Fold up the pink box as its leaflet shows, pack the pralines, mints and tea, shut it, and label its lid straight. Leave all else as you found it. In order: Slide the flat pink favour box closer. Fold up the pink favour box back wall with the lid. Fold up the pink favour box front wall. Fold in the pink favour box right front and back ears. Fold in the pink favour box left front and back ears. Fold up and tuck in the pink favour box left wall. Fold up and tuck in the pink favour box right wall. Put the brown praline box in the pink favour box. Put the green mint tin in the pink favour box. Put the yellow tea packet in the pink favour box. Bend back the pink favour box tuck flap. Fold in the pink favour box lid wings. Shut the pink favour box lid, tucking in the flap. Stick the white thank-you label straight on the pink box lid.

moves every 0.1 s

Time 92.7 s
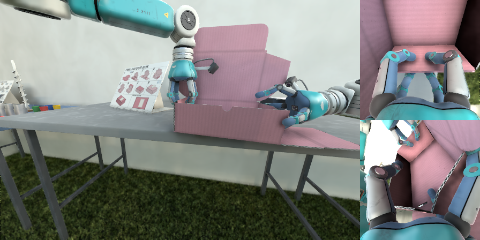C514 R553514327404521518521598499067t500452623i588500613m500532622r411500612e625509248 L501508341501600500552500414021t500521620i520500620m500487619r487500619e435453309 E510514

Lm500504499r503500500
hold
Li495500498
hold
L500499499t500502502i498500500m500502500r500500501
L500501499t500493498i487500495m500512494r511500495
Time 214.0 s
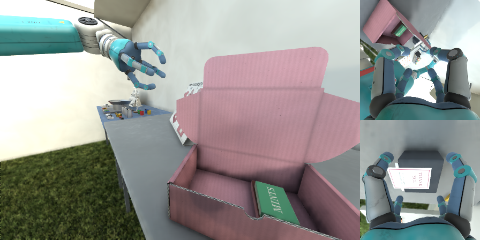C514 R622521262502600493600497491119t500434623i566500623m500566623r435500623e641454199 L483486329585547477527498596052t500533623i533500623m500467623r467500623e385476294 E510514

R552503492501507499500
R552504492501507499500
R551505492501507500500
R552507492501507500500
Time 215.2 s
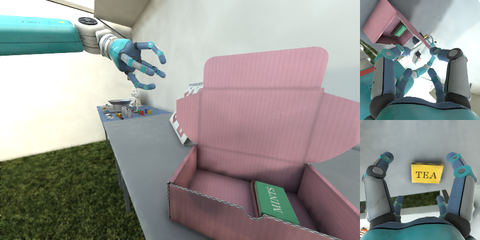C514 R686538251500600499593500463119t500434623i566500623m500566623r435500623e642459198 L483486329585547477527498596052t500533623i533500623m500467623r467500623e384476294 E510514

R518515495
R506504498
hold
hold
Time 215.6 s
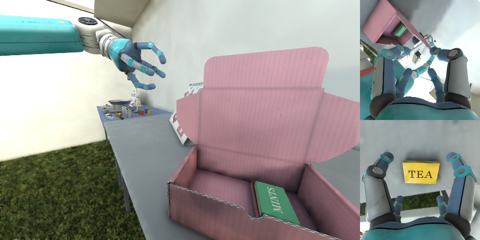C514 R689540250500600500592500462119t500434623i566500623m500566623r435500623e643463200 L483486329585547477527498596052t500533623i533500623m500467623r467500623e384476294 E510514

hold
hold
R500498500
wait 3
R501509499500502500500t500505500i496500500m500495500r505500500
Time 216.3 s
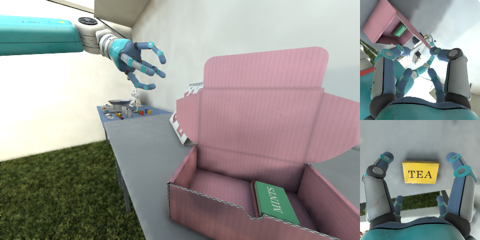C514 R689540251500600500592500461118t500434623i566500623m500566623r435500623e643463200 L483486329585547477527498596052t500533623i533500623m500467623r467500623e385476294 E510514

R503519498500503500500
R503523498t500505500i496500500e502511507
R501520499500501500500i496500500m500496500r504500500e501508506
R500511500t500502500i496500500m500495500r504500500
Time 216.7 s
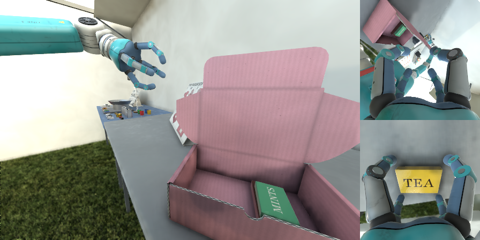C514 R690550250500600499591500459107t500440624i560500623m500560623r440500623e644468202 L483486329585547477527498596052t500533623i533500623m500467623r467500623e385476294 E510514

Ri496500500r504500500
Rt500503500i496500500m500495500r504500500
Rt500503500i496500500m500495500r505500500
Rt500503500i496500500m500495500
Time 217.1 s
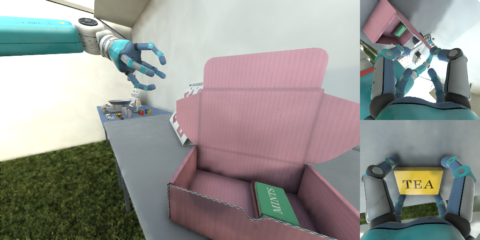C514 R690551250500600499591500459097t500443623i555500623m500553623r446500623e644468203 L483486329585547477527498596052t500533623i533500623m500467623r467500623e384476294 E510514

Rt500503500i496500500m500495500r505500500
Rt500503500i495500500m500495500r505500500
Rt500504500i495500500m500495500r505500500
Rt500504500i495500500m500495500r505500500
Rt500504500i495500500m500495500r505500500
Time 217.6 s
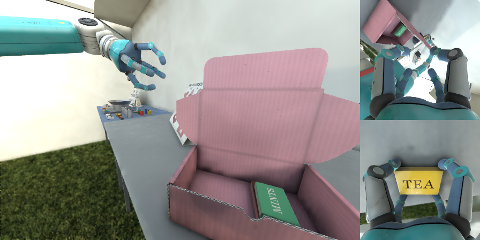C514 R690551250500600499591500459087t500447623i550500623m500548623r451500623e644468203 L483486329585547477527498596052t500533623i533500623m500467623r467500623e385476294 E510514

Rt500504500i495500500m500495500r505500500
Rt500504500i501500500m500499500r505500500
Rt500504500i501500500m500501500r505500500
Rt500501500i495500500m500495500r504500500
Rt500505500i487500499m500488499r509500499
Rt500510499i481500498m500482497r515500498
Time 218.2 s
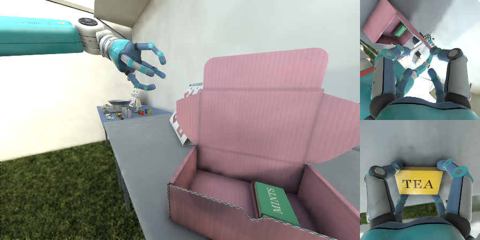C514 R690551250500600499591500459080t500451623i547500623m500544623r456500623e644468203 L483486329585547477527498596052t500533623i533500623m500467623r467500623e385476294 E510514

Rt500511499r516500497
hold
Rr514500498
R499496499
R498480500
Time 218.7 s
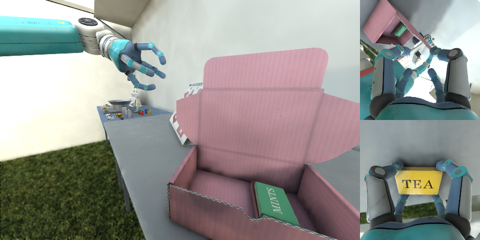C514 R690550250500600499591500459078t500452623i547500623m500543623r457500623e644468202 L483486329585547477527498596052t500533623i533500623m500467623r467500623e384476294 E510514

R494464501500499500500m501485498
R480462505499497501500
R464470510498495502500
R455476512498494503500
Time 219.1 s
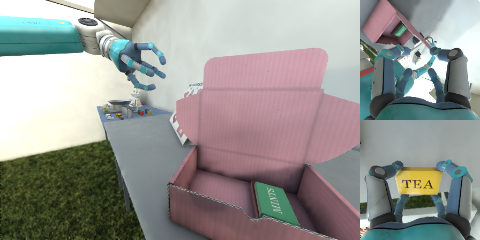C514 R679536253498600498593501464078t500452623i547500623m500543623r457500623e642459198 L483486329585547477527498596052t500533623i533500623m500467623r467500623e384476294 E510514

R452479511498493503500
R451482510498493503500
R451484509499494503500
R450485509499494502500
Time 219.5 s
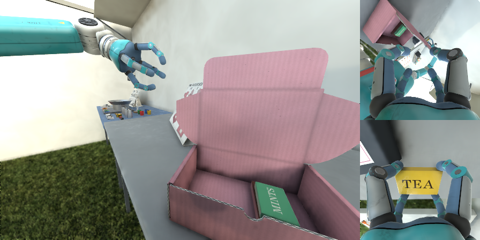C514 R658528258494600495596504473078t500452623i547500623m500543623r457500623e640453195 L483486329585547477527498596052t500533623i533500623m500467623r467500623e384476294 E510514

R449487508499494502500m501485498
R449489508499494502500m501485498
R449490507499494502500m502485498
R449491507500493502500m502485498
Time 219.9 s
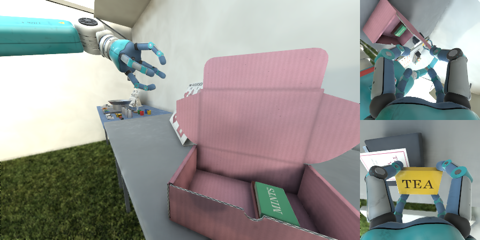C514 R635524262493599493598506482078t500452623i547500623m500543623r457500623e640451195 L483486329585547477527498596052t500533623i533500623m500467623r467500623e384476294 E510514

R448492507500493502500m502485498
R448494507500494502500m502485498
R449495508500494501500m502485498
R449496508500494501500m502485498
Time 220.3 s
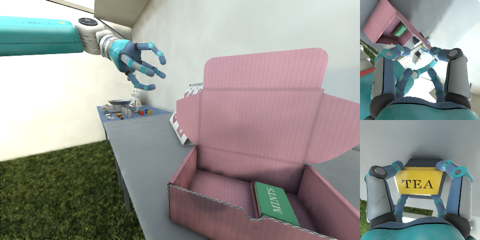C514 R613522265492599492599508492078t500452623i547500623m500543623r457500623e642456201 L483486329585547477527498596052t500533623i533500623m500467623r467500623e385476294 E510514

R448497508501494501500m502485498e504519530
R448498509501494501500m502485498
R448498509501494500500m502485498
R449499510501494500500m502485498
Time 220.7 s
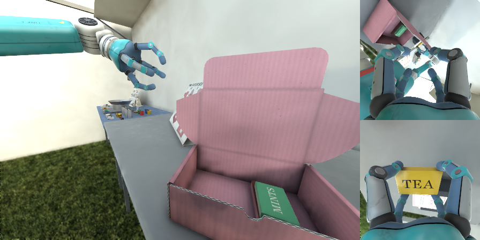C514 R590522269492599492600508501078t500452623i547500623m500543623r457500623e643465216 L483486329585547477527498596052t500533623i533500623m500467623r467500623e384476294 E510514

R449500511501494500500m502485498
R448501512501494500500m502485498
R449501514502494500500m503485498
R449501515502493500500m503485498e471514555
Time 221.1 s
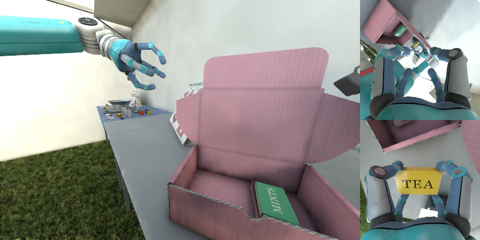C514 R568523275493600493599508510078t500452623i547500623m500543623r457500623e636476240 L483486329585547477527498596052t500533623i533500623m500467623r467500623e384476294 E510514

R450502515502493500500m503485498
R450503517502493499500m503485498
R451503518502493499500m503485498
R451503520502493499500m503485498
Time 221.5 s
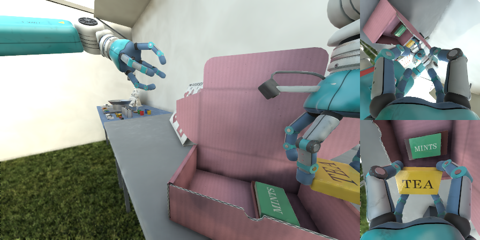C514 R546524283495600495598506521078t500452623i547500623m500543623r457500623e620480261 L483486329585547477527498596052t500533623i533500623m500467623r467500623e384476294 E510514

R452503522503493499500m503485498
R453503524503493498500m503485498
R455503524503493498500m503485498
R458503525503493498500i483500498m503485498
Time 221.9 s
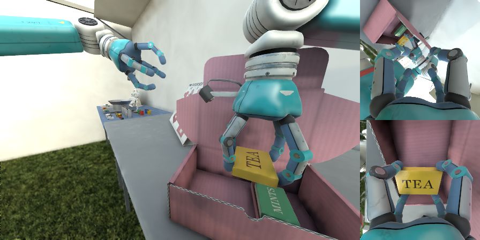C514 R527526293499600498595502531078t500452623i547500623m500543623r457500623e599482275 L483486329585547477527498596052t500533623i533500623m500467623r467500623e385476294 E510514

R464503523502494498500m503485498
R478501514502496499500m503485498r513500498
Rm503485498
Rm503485498
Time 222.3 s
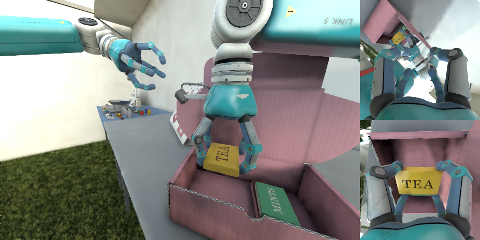C514 R519527298500600500593500536078t500452623i547500623m500543623r457500623e588481280 L483486329585547477527498596052t500533623i533500623m500467623r467500623e384476294 E510514

Rm503485498
Rm503485498
R500499499m503485498
Rm503485498
R500499498m503485498
Rm503485498
Rm503485498
Rm503485498
Rm504485498
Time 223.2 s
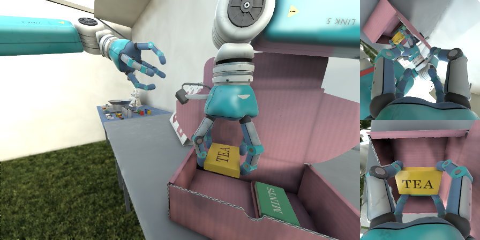C514 R519528298500600500593500536078t500452623i547500623m500543623r457500623e588481280 L483486329585547477527498596052t500533623i533500623m500467623r467500623e385476294 E510514

R500506499m504485498
R500518499m504485498
R500528499m504485498
R500531500m504485498
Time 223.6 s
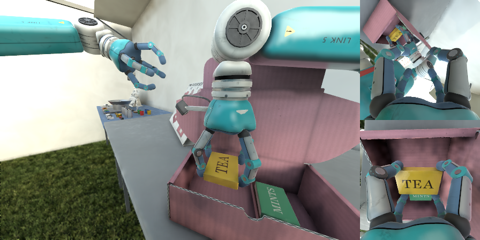C514 R519535298500600500593500536078t500452623i547500623m500543623r457500623e589485279 L483486329585547477527498596052t500533623i533500623m500467623r467500623e385476294 E510514

R499531499i482500497m504485498r512500498
R499529499m504485498
R500524499i483500498m504485498
R500516499i484500498m504485498
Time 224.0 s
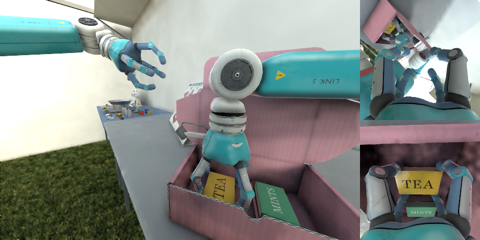C514 R519548298500600500593500536078t500452623i546500623m500544623r457500623e588492278 L483486329585547477527498596052t500533623i533500623m500467623r467500623e385476294 E510514

R500509499m504485498
Rm504485498
R500500499m504485498
Rm504485498
Rm504485498
Rt500504500i492500500m502492500r506500500
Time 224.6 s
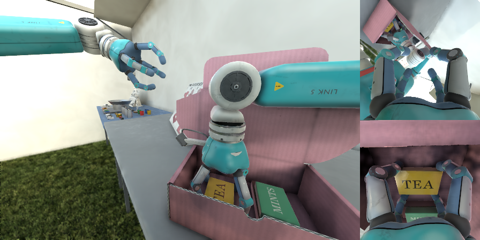C514 R519550298500600500593500536078t500453623i546500623m500544623r457500623e588493277 L483486329585547477527498596052t500533623i533500623m500467623r467500623e385476294 E510514

R500499499t500499500i500500501m500499500r500500501
R500498499500500500500t500498500i501500500m500501500r499500500
R500497500t500497500i502500500m500502500r498500500
R500491500t500497500i503500500m500503500r497500500
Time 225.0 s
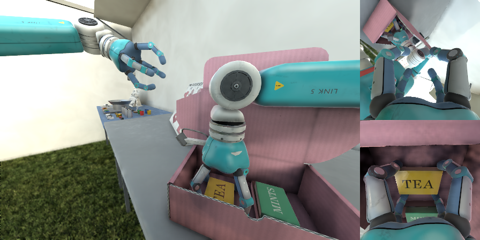C514 R519550298500600500593500536082t500450623i549500623m500546623r455500623e588493277 L483486329585547477527498596052t500533623i533500623m500467623r467500623e385476294 E510514

R500480499t500495500i505500500m500508500r492500500
R500469499i505500500m500508500r491500500
R500460499t500499500i502500500m500505500r494500500
R500455499r498500500
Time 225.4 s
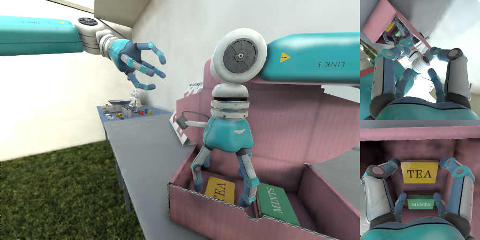C514 R519538298500600500593500536094t500446623i553500624m500553623r447500623e589487279 L483486329585547477527498596052t500533623i533500623m500467623r467500623e385476294 E510514

R500455499
R500465499t500501500
R500482499
hold
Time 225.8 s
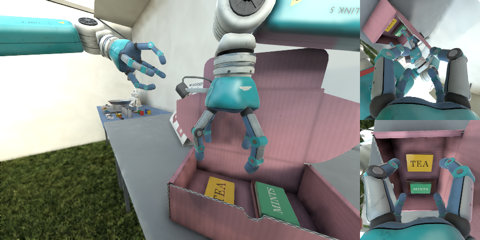C514 R519524298500600500593500536093t500447623i553500624m500553623r447500623e589479280 L483486329585547477527498596052t500533623i533500623m500467623r467500623e385476294 E510514

hold
hold
B491500493
B477500481
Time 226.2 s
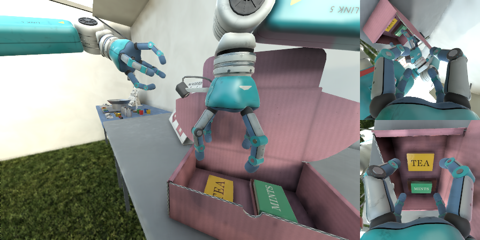C514 R519525298500600499593500536093t500447623i553500624m500553623r447500623e588479280 L483487329585547477527498596052t500533623i533500623m500467623r467500623e384476293 E510514

L500496495501501499500 B463501468
L500496495 B452501458
L500499498500500500500 B446500451
R500499499 L500499499 B445499449
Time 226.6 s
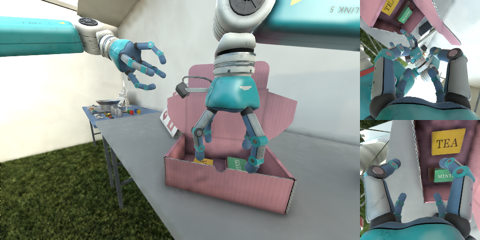C514 R519525298500600500593500536093t500447623i553500624m500553623r447500623e588479284 L483486329585547477528497596052t500533623i533500623m500467623r467500623e384476295 E510514

B450498448
B461497452
B475496458
hold
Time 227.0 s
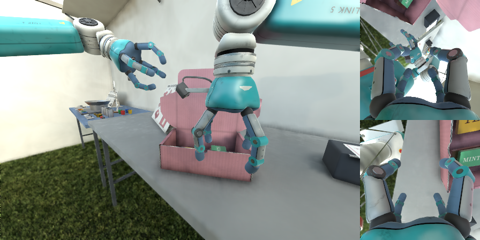C514 R519525298500600500593500536093t500447623i553500624m500553623r447500623e588479282 L483486329585547477528497596052t500533623i533500623m500467623r467500623e384477293 E510514

hold
hold
R498498499 L497499499
hold
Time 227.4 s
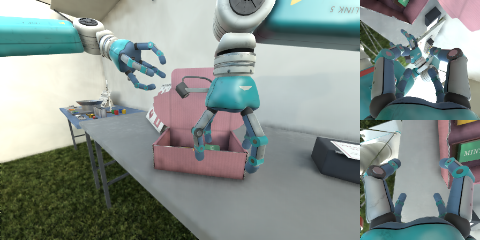C514 R519524298500600500593500536093t500447623i553500624m500553623r447500623e589479280 L483486329585547477528497596052t500533623i533500623m500467623r467500623e385476294 E510514

L500498499
hold
hold
hold
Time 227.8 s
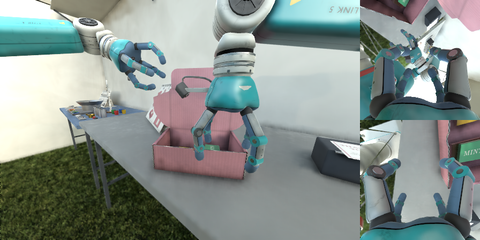C514 R519524298500600500593500536093t500447623i553500624m500553623r447500623e588479280 L483486329585547477528497596052t500533623i533500623m500467623r467500623e385476294 E510514

R508494516503499511500t500505500i496500500m500496500r505500500 L498497518500497501500 B500500500
R516490532506498521500 L496495538500494503500
R521489536507497526500i496500500m500496500 L498494546500493503500
R518490529508496526500i496500500m500496500r503500500 L497493544501492501500
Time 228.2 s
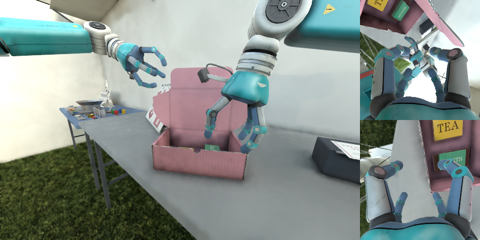C514 R524521311470595508588525540084t500452623i550500624m500549623r451500623e601483274 L482485345585549484520498598052t500533623i533500623m500467623r467500623e390475297 E510514

R515492523509496525500t500501500 L498493542501491500500
R514495521509495525500t500498500i500500499m500499500r501500500 L503494542500490499500
R513497519508495525500t500505500i490500499m500490499r511500499 L506496538500492498500
R512498516508495525500t500501500i499500500m500499500r501500500 L505497530501493498500
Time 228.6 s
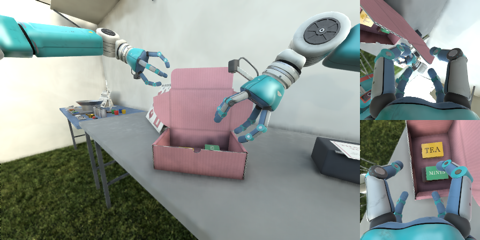C514 R530519320437576515571549550077t500453623i544500623m500544623r456500623e613494264 L483483362588547494508498600052t500533623i533500623m500467623r467500623e401473302 E510514

R510500513509494525500t500507499i491500499m500491499r509500499 L502498517
R510501512509494525500t500499500i503500500m500504500r496500500
R509502512509494525500
R508502512508494523500
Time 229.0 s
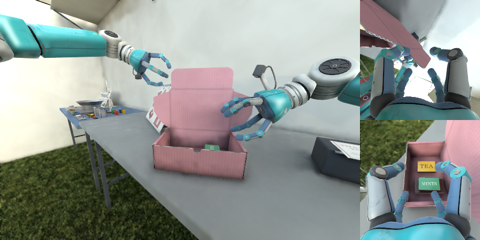C514 R534520326413546517546564562078t500454623i545500623m500545623r455500623e615509256 L484483365588547497505497600052t500533623i533500623m500467623r467500623e404473303 E510514

R505507507505497515500
R501512502 L500498499
R499514499i501500500
R500513499
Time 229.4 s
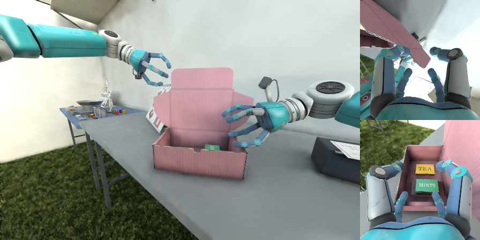C514 R535525327409537517539566565080t500453623i546500623m500546623r454500623e612516253 L484483365588547497505497600052t500533623i533500623m500467623r467500623e404473303 E510514

R500507499
hold
Rr498500500
Rr497500500
hold
Rm500502500
R500504499r496500500 L500499500
L500499501
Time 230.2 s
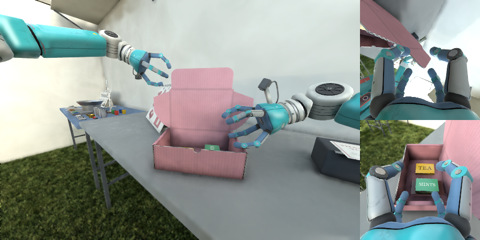C514 R535525327409537517539566565079t500453623i546500623m500546623r455500623e612517253 L484483365588547497505497600052t500533623i533500623m500467623r467500623e404473304 E510514

Rm500503500
Rr495500500
hold
hold
Rr494500500 L511505498
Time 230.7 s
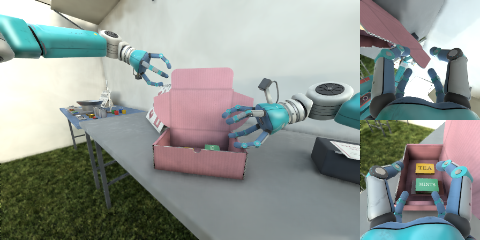C514 R535525327409537517539566565079t500453623i546500623m500546623r455500623e612517253 L484483366588547497505497600052t500533623i533500623m500467623r467500623e405473304 E510514

L521511497
Rm500504500 L524513496502501500500
Rr494500500 L521510496506503500500
L514505496514507500500
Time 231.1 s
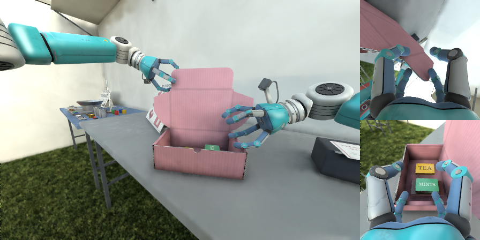C514 R535525327409537517539566565079t500453623i546500623m500546623r454500623e612517253 L494488364588547497509491599052t500533623i533500623m500467623r467500623e408476305 E510514

Rr493500500 L507501496522510500500
L503499496526512499500
L502499496526513499500
Rm500505500 L503498496526512499500
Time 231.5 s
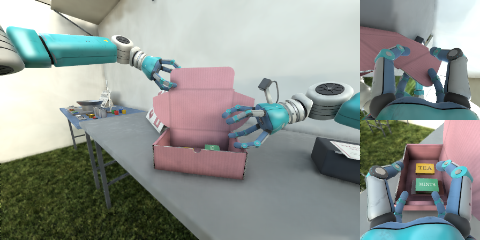C514 R535525328409537517539566565079t500453623i546500623m500546623r454500624e612517253 L495488362588547499525455586053t500533623i533500623m500466623r467500623e408478304 E510514

L503498496526512499500
Rr493500500 L503500496526512500500
L504501495527512501500
Rm500505500 L503502494527511501500m500506499
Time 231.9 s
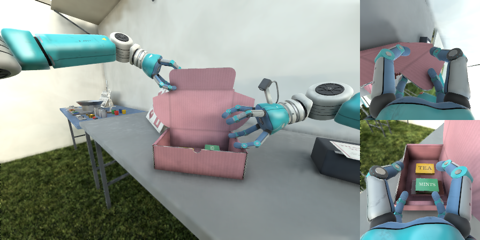C514 R535525328409537517539565565080t500453623i546500623m500546623r454500624e612517253 L496487360588547502538427557057t500533623i533500623m500462624r468500623e406480304 E510514

L502503493528511501500m500507499r500500501
Rr492500499 L502503493528511501500m500508499
L501503493528511501500m500509499
L501504493528511502500m500509499
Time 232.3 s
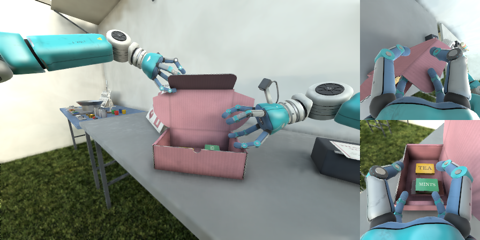C514 R535525328409537517539565565080t500453623i546500623m500547623r454500624e612517253 L497488357588547507545412518055t500533623i533500623m500465624r467500624e402483303 E510514

L500504493528511502500m500509499
L499505493527511503500
Rr492500499 L499505493527511503500m500508498
L498505493528510503500
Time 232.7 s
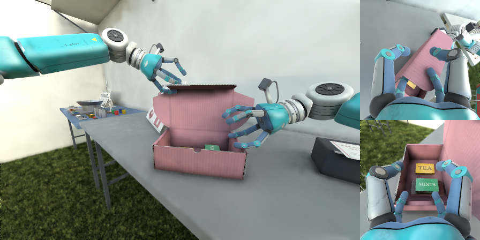C514 R535525328409537517539565565080t500453623i546500623m500547623r454500624e612517253 L497490354588547512548416476051t500533623i533500623m500468623r471500623e399485301 E510514

L498507493528510504500r496500500
Rr491500499 L498508493528510505500
L498510493527509506500r493500501
L498511494527509506500m500504499r491500501
